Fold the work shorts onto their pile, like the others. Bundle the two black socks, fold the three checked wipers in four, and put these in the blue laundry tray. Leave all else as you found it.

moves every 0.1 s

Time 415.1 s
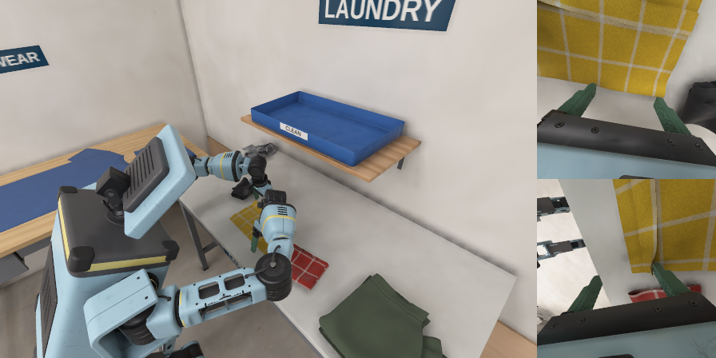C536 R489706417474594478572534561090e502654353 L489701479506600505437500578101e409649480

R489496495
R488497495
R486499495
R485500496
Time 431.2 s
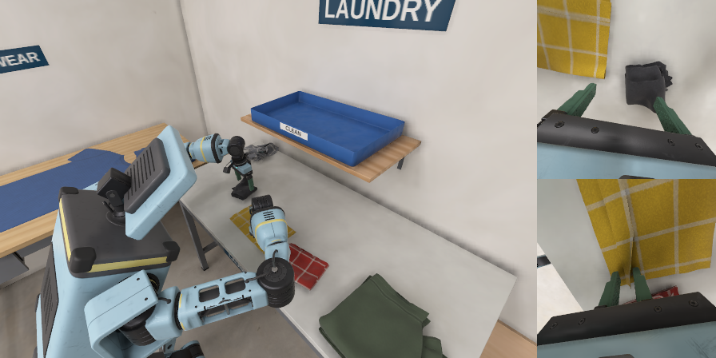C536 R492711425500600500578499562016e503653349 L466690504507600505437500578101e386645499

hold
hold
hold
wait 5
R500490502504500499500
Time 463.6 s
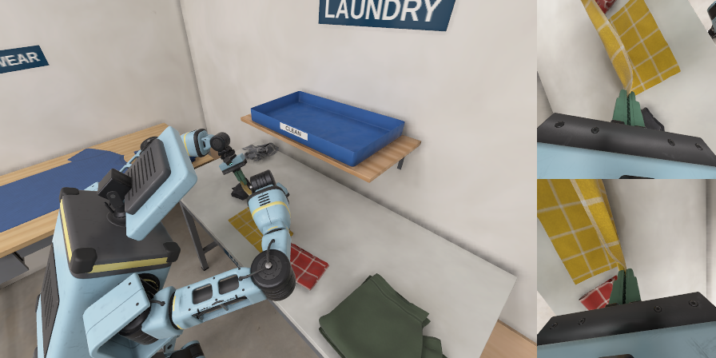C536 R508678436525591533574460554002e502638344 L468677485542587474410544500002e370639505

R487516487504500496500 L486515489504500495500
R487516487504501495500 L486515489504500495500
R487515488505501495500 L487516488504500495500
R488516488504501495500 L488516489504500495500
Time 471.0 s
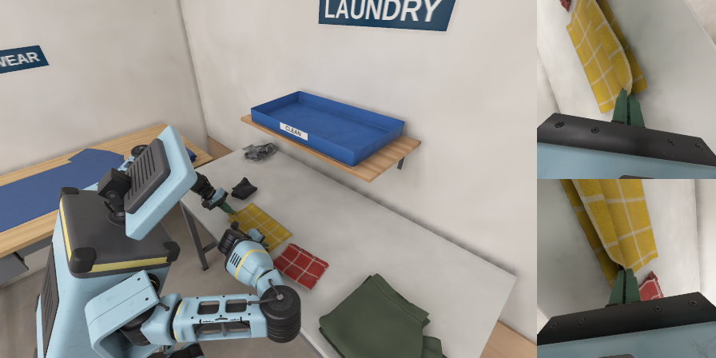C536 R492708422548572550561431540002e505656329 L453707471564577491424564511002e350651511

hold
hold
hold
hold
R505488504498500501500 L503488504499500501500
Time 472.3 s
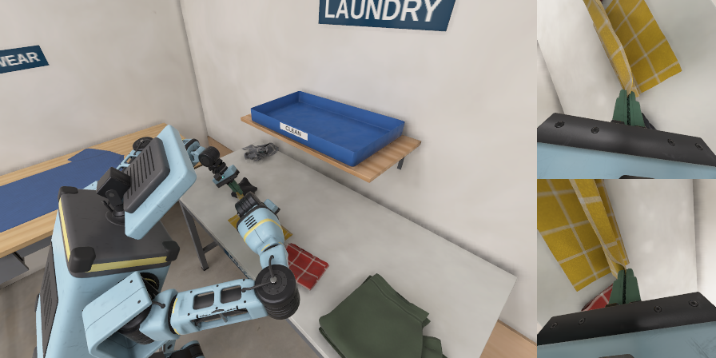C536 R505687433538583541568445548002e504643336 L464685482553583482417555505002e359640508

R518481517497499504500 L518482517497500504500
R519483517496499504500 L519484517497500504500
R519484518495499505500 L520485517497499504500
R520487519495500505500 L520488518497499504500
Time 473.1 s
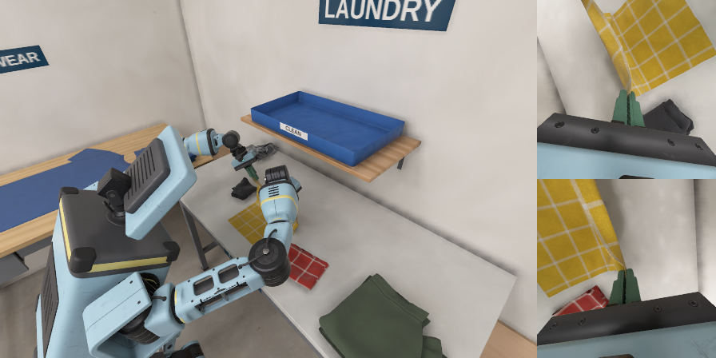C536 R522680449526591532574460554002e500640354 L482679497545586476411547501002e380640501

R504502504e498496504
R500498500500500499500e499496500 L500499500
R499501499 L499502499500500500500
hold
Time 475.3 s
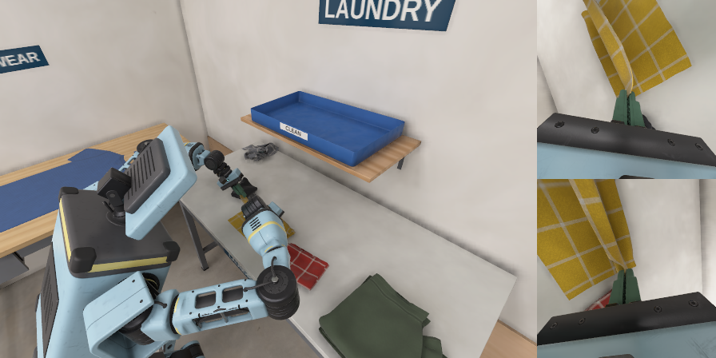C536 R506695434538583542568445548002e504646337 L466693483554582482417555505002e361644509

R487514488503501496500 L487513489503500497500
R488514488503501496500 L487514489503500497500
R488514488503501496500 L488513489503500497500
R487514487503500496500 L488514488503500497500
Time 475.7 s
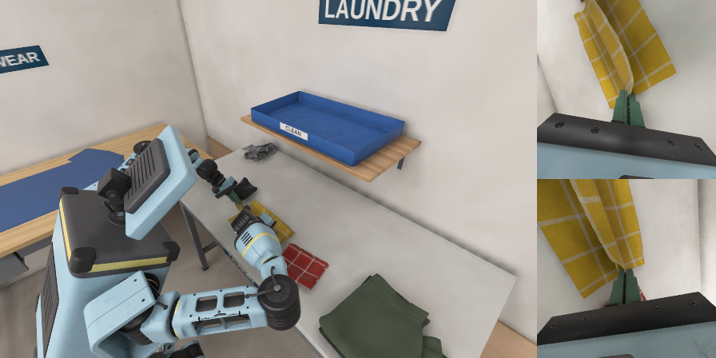C536 R500701429543578546565438545002e505650333 L460699478558580486420559507002e356646510

R488514487503500497500 L488514488503500497500
R488515488503501497500e501509494 L487514488502500497500
R487515488503501497500e501508495 L487514488502500497500
R488513489503501497500e500508498 L488513489503500497500
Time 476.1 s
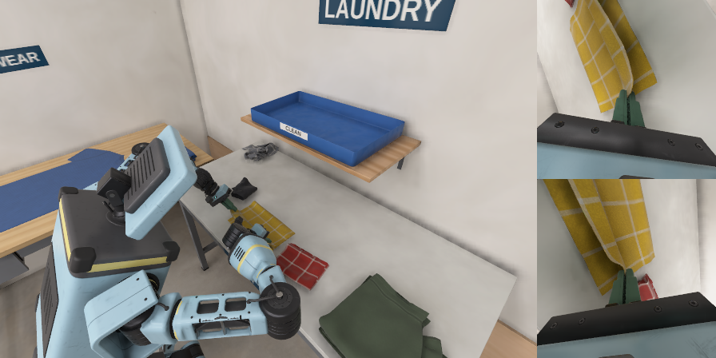C536 R494707424547573549562433541002e505654330 L455705473562578489423563510002e352649511

R493508493 L492509493502500498500
R498503497500500499500
L500500500
hold
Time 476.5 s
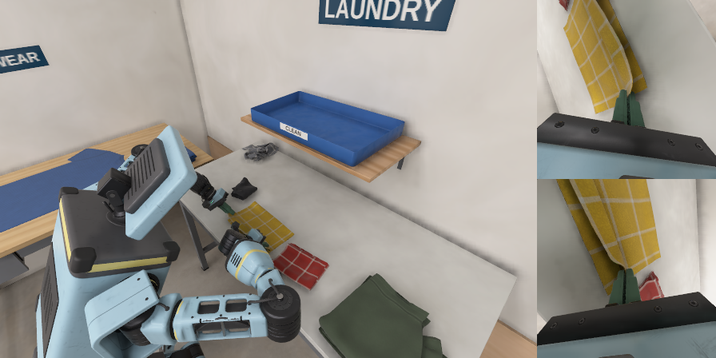C536 R492709422548572550561431540002e505656330 L453708471563577490424564511002e351650511

hold
hold
R499503499 L499502499
R497505497 L498504499500500499500
R496505496 L497504499
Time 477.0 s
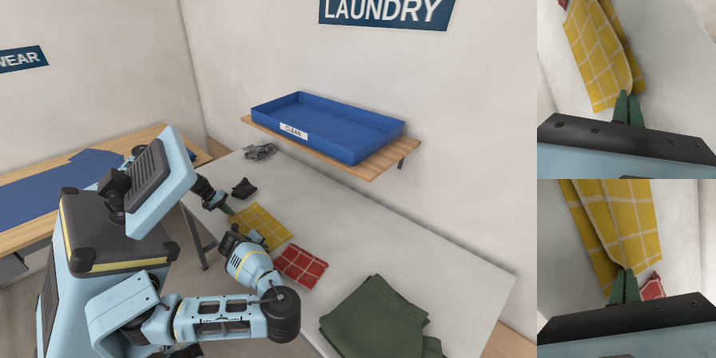C536 R491710421548572550561431540002e505656330 L452709471564576490424564511002e350651511

R497503497500500499510 L497502499500500500510
R497501497500500499504 L497501499501500500504
R497500498500500500509 L498500499501500500512
R497499498 L498498500
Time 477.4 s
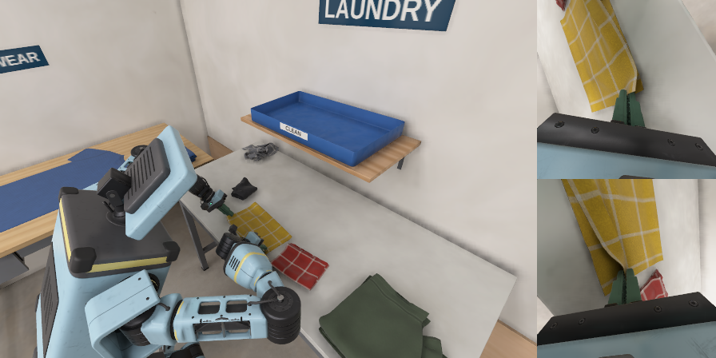C536 R490711420549572550560431540010e505657330 L451709471564577491424564511009e350651511

R498496498 L498496501
L499497501
hold
hold
L500500500
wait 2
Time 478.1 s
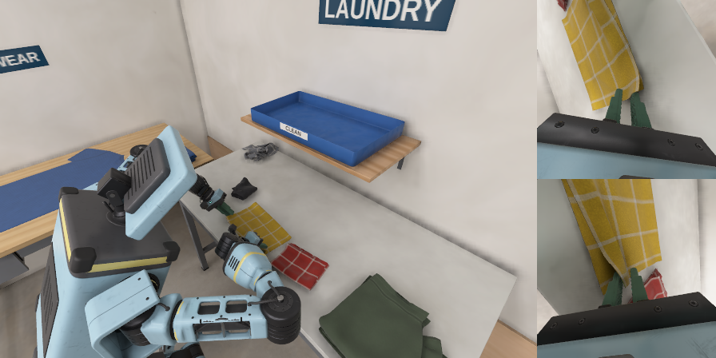C536 R490710420549572550560431540015e505657329 L451708471564577491424564511015e349651511

R495499496499500501500 L495499501
R492499493498500503503 L490499502500501500503
R491499492498500503500 L488499502
R491499492498500503500 L489499502499500500500
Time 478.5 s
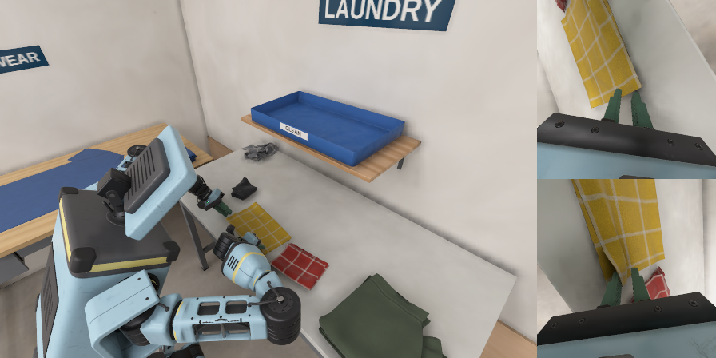C536 R487709417546574549562434541018e505656329 L447707472564577491424564512018e345651511

R492498492497499503500 L490498502e487497500
R493497492497499503500 L490497502e490495499
R493495492497500504500 L490496501
R493494492496500504504 L490495501500500500503
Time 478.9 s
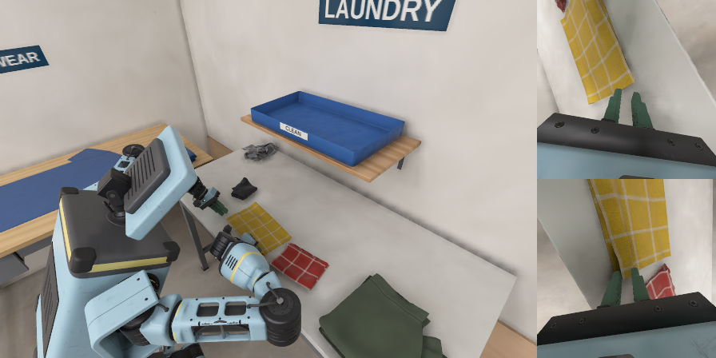C536 R483708414542578546566439545018e505655327 L443706473564577490424564511018e340650511

R494492493496499504500 L491493501
R494492494497499504500 L492493501
R496495496498500502500 L495496501
L498499500
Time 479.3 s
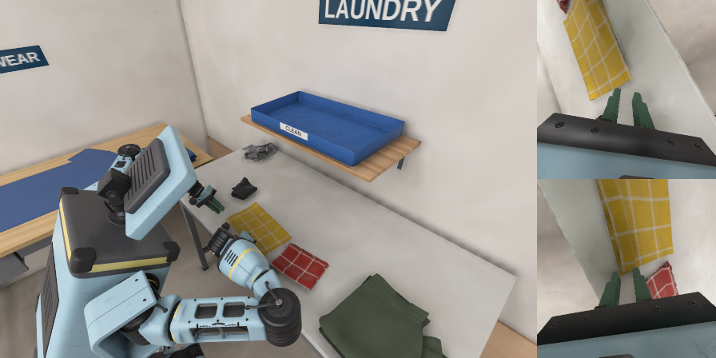C536 R481705411538582542568444548022e505652326 L440704473564576490424565511021e336649511

hold
hold
hold
hold
R500499499500500500503 L502496501505501504508
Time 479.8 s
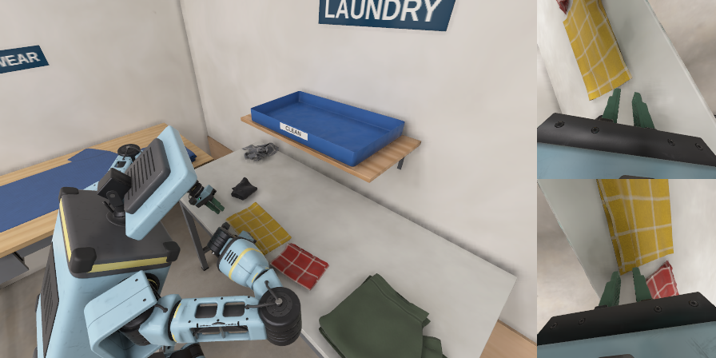C536 R481705411538582542568444548022e505652326 L439704473564576490424564511021e336649511

R500497498499500501507 L504493501511502508516
R500496497 L507491500513503510500
R500497497500500501504 L508492501513503511508
R499497497499500501500 L510493502513502510500
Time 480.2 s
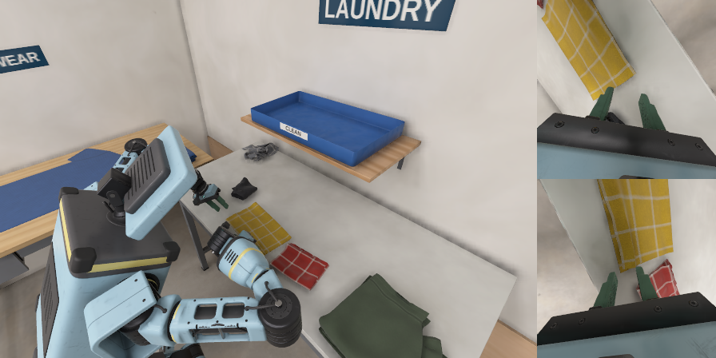C536 R481703410537583541569446548033e505651325 L443700473551586504416548526045e347642510

R499497497499500501503 L513494501512502510508
R500497497 L515495500512502510500e540479490
R500497497499500500504 L515496500513502510508
R500497497 L516497500512503510500
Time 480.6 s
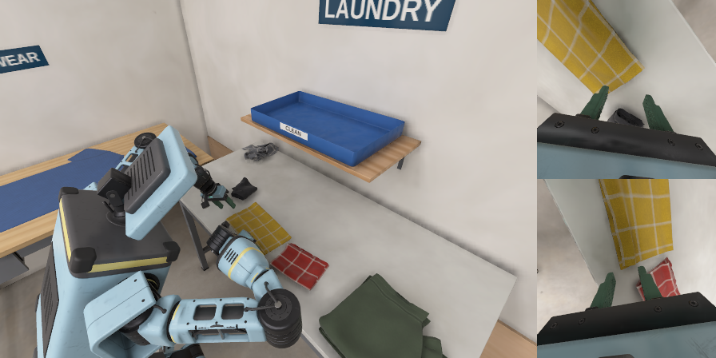C536 R481702409536584540569447549040e505650324 L449698473538590520412529536061e364634506

R500497497499500501504 L518498500510504510508
R500498497 L521499498505508509500
R500498498500500501504e499496498 L524501496500512508508
R500498498e499494497 L528502495498514508500
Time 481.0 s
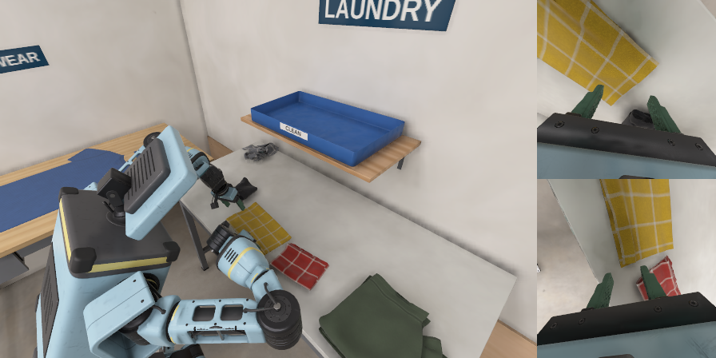C536 R481701408535585540570448549048e505649323 L459698472528594521415515550077e377631500

R501498498499500501504e500496496 L532501495498514508509
R501498497 L535501494498514508500
R501498497499500501505 L537501494498514508508
R500497497 L538501494498513508500
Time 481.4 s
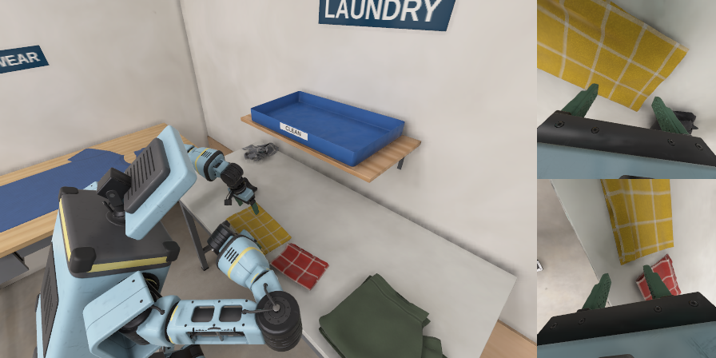C536 R481700407534586539570450550057e505648321 L472698470520597514424507565094e391634493

R501497498500500501504 L539501494498513507506
R501498498 L538502495498512507500
R502497498499499500505 L537504496498510506500
R502497497 L532509496498506505500
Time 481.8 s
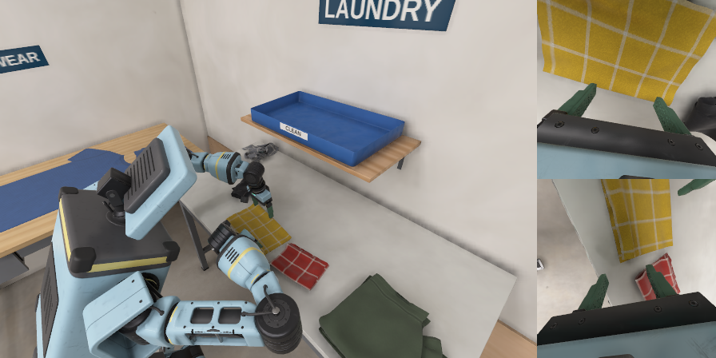C536 R481699406533586538571450551066e504647320 L489699467511599507436501577100e408641479

R502497497500500500500 L528514497498502504500
R501497498 L525515497498500503500
R501498499 L515510498
L505504500
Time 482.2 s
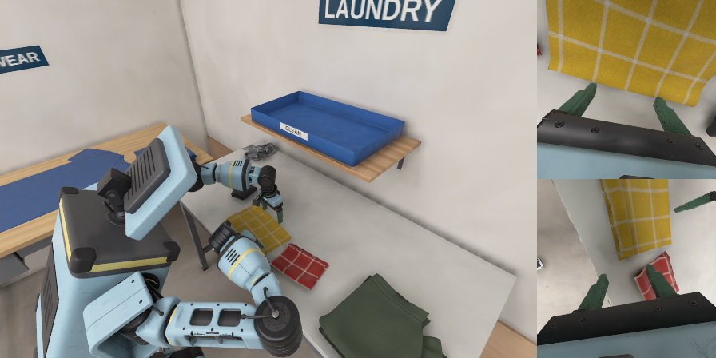C536 R482698404533586538571450551066e504647318 L498705465505600503438500578100e418648465

hold
hold
L499505501500501500500
L498510500500503500500
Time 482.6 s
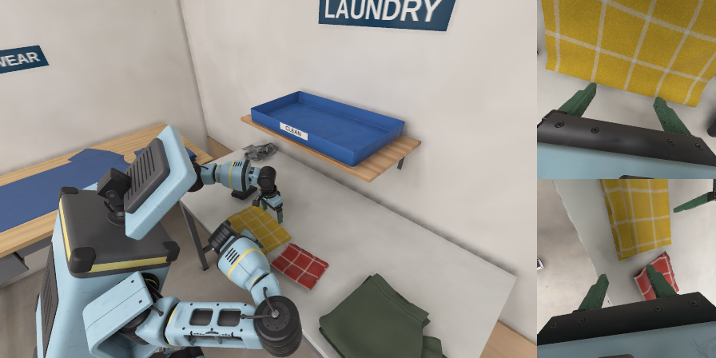C536 R482698405533586538571450551066e504647318 L498707465506600504439500579100e418649465

L498513500500504500500
L498512500500503500500
L499507500
L499502500
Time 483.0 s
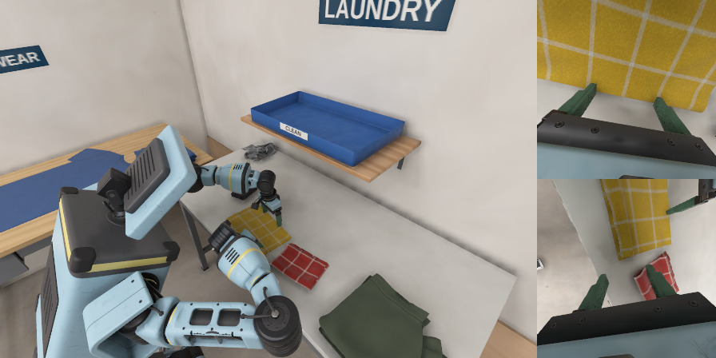C536 R482698405533586538571450551066e504647318 L498710465506600504442500581100e418651466

hold
L500500500
hold
L500502500
L500503500
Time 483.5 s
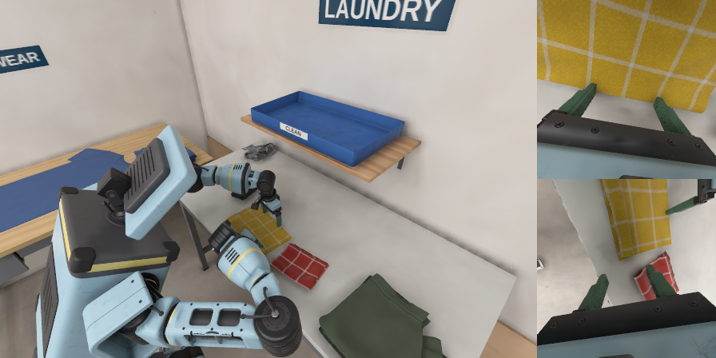C536 R482698405533586538571450551066e504647318 L497711465506600504442500581100e418651467

L500503500
L500503500
L500504500
L501504500
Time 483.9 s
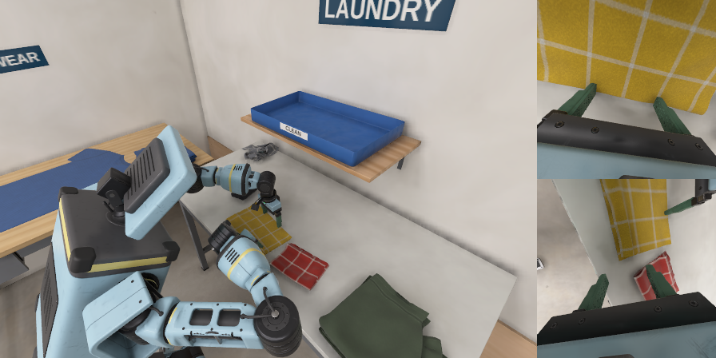C536 R482698405533586538571450551066e504647318 L498712465506600504442500581100e418652467

L500505500
hold
hold
L500504500
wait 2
L499504501500499500500
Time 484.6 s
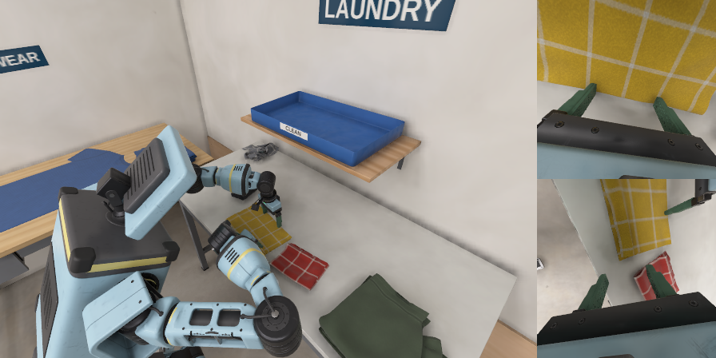C536 R482698405533586538571450551066e504647318 L498712465506600504442500581100e418652466

L497504502500496500500
L494504504500493500500
L493504505500492500500
L492504506500491500500
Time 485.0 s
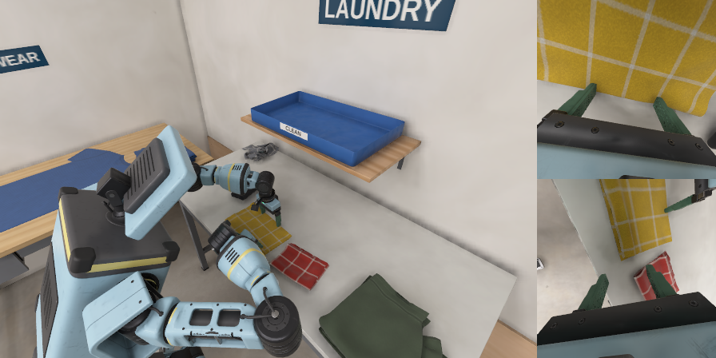C536 R482698404533586538571450551066e504647318 L496712466506600505435500576100e416651469

L491504506500490500500
L490504506500489501500
L489504505500488501500
L488504505500487500500
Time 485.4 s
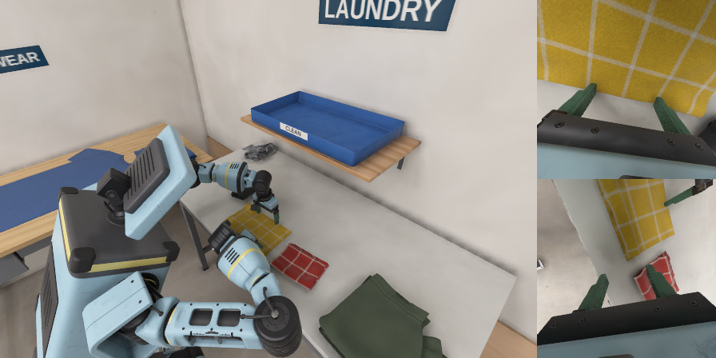C536 R482698404533586538571450551066e504647318 L492712468505600506424500565100e413650474

L487504506500487500500
L487504506500487501500
L487504504499486501500
L486504504499486501500
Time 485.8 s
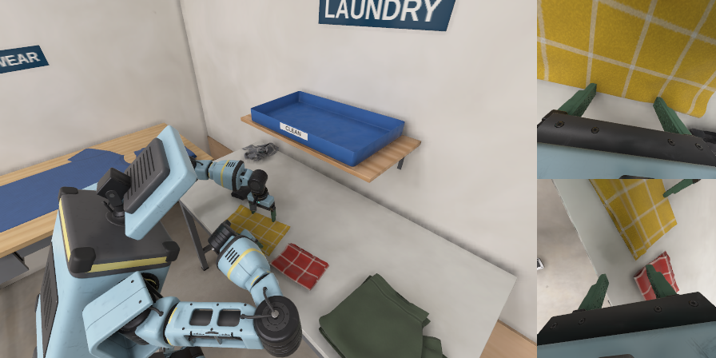C536 R482698404533586538571450551066e504647318 L487712470503600506412500548100e409649479

L486504504500486501500
L486504502500485500500
L486504502500485500500
L486504501500485501500
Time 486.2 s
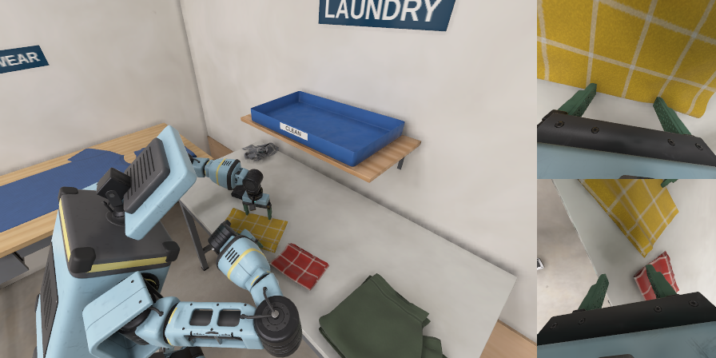C536 R482698405533586538571450551066e504647318 L481712471502600507404500528100e405648484

L487504500500485501500
L487504499500485500500
L487504499500485501500
L487504499500485501500
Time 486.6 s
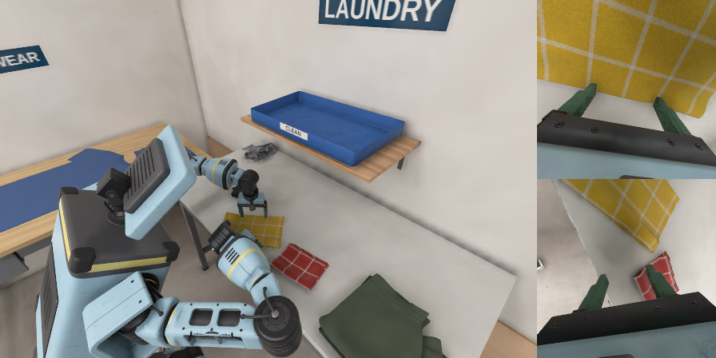C536 R482698405533586538571450551066e504647318 L476712471501600507400500506100e402648487

L488504499500486501500
L488504499500486501500
L489504498500486501500
L490504498500487501500
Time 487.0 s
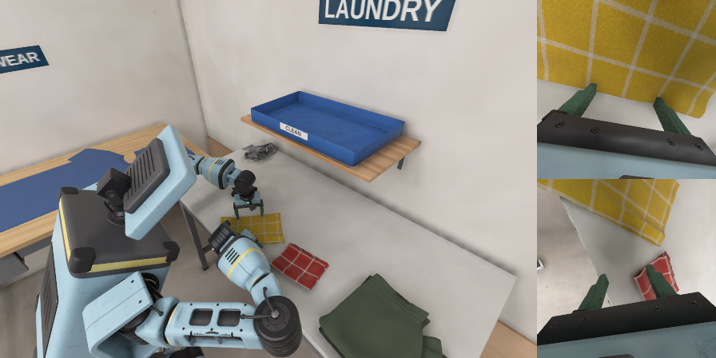C536 R482698404533586538571450551066e504647318 L472712471499600507401500488100e399647490

L491504498500487501500
L491504498500488501500
L491504498500489501500
L492504498499489501500
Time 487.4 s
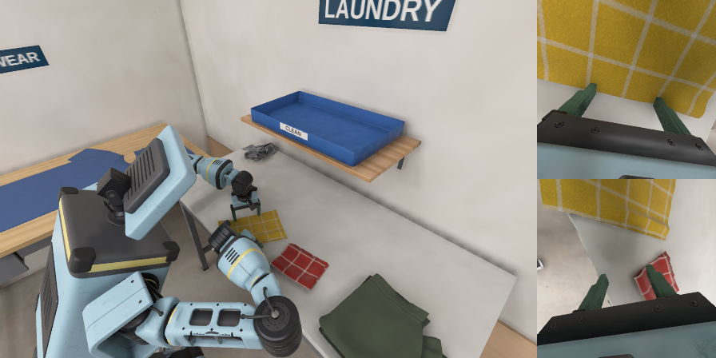C536 R482698405533586538571450551066e504647318 L468712470498600507405500468100e397647491

L493504497499490501500
L494504498500491501500
L494504498500492501500
L495504498500494501500
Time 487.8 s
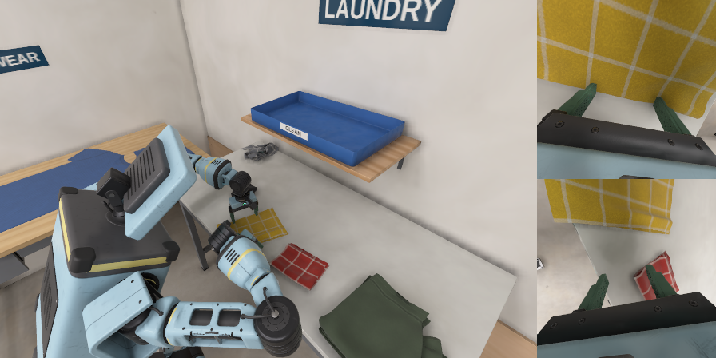C536 R482698405533586538571450551066e504647318 L466712469497600506410500457100e396647492

hold
hold
hold
L497504500500499501500
L495504499500496501500
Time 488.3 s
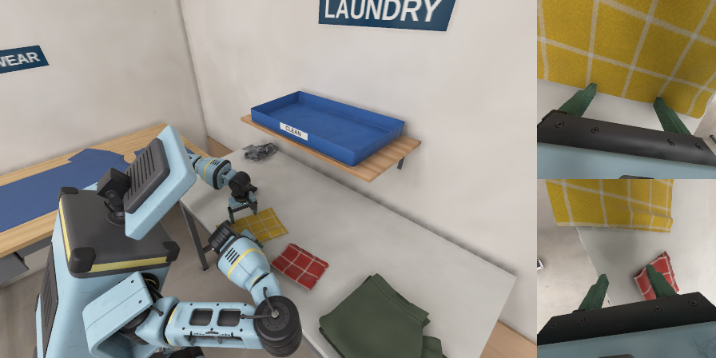C536 R482698405533586538571450551066e504647318 L465712468497600506412500453100e396647492

L493504498500494501500
L492504497499493501500
L491504496499492501500
L491504496500491501500
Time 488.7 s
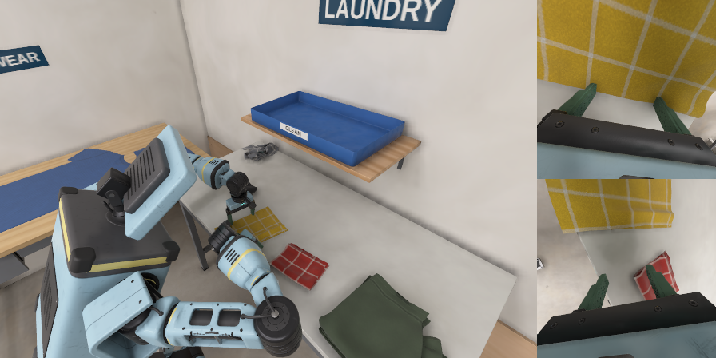C536 R482698405533586538571450551066e504647318 L463712467497600506417500445100e394647494

L491504496500491501500
L491504496500491501500
L491504496500492501500
L492504496499493501500
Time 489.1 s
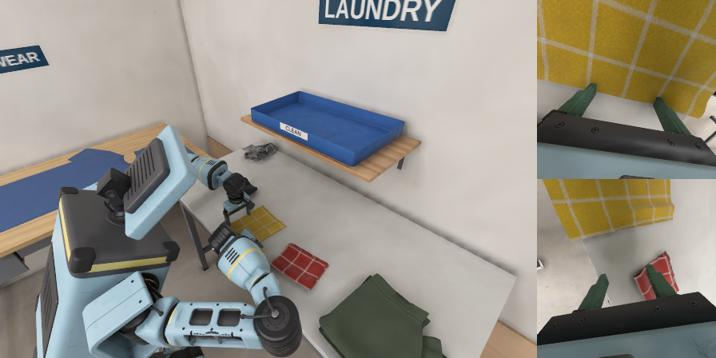C536 R482698405533586538571450551066e504647318 L460712466496600506424501435100e393646495

L495504497499495501500
hold
hold
hold
L498504499
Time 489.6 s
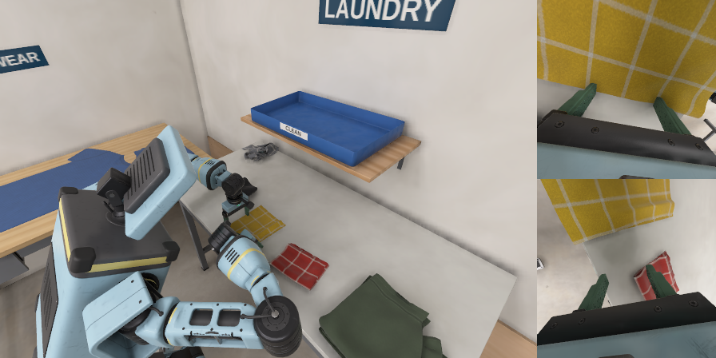C536 R482698405533586538571450551066e504647318 L458712465496600505427501431100e392647495

L497504498
L496504498
L496504498
hold
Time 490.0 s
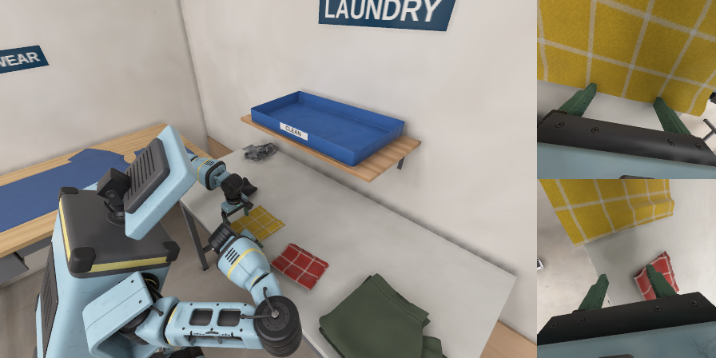C536 R482698405533586538571450551066e504647318 L457712464496600505427501431100e392646496

L498504499
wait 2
L499490499500501498495
L499478498501502495490
L498475497502503490493
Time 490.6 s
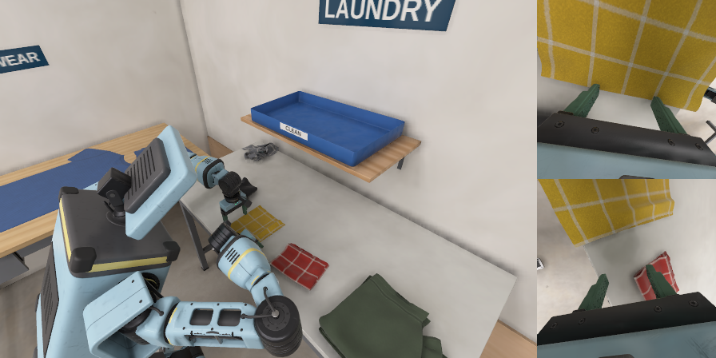C536 R482698405533586538571450551066e504647318 L457709464499600505427503432090e390644497

L495482494503503487490
L492488490503504486500
L490493488502504487500
L493497492501503492500
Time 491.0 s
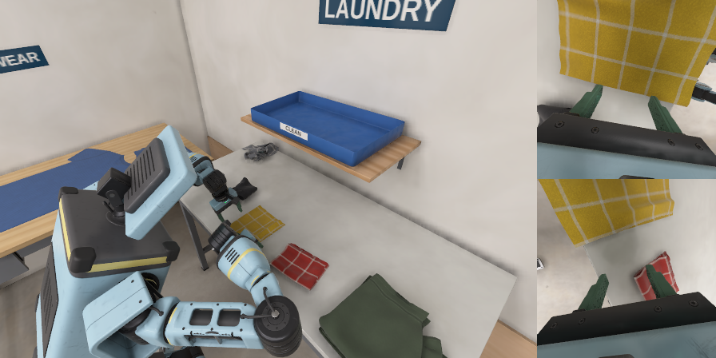C536 R482698405533586538571450551066e504647318 L454701460520597509426522437080e381641501

hold
L500500500500500500500
L500500500
B499500500
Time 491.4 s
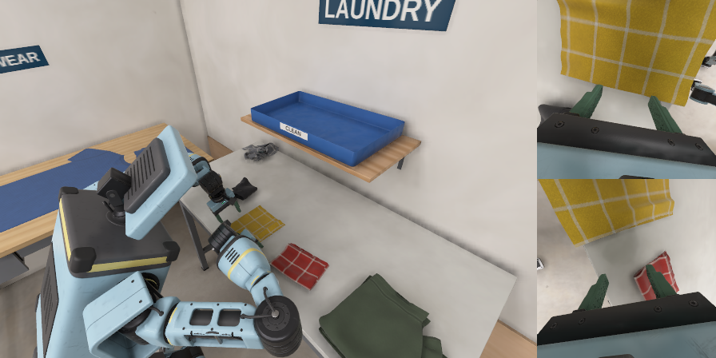C536 R482698405533586538571450551066e504647318 L453701459523597509425523438080e380641501

B491500500
B479500500
B472500500
B476500500
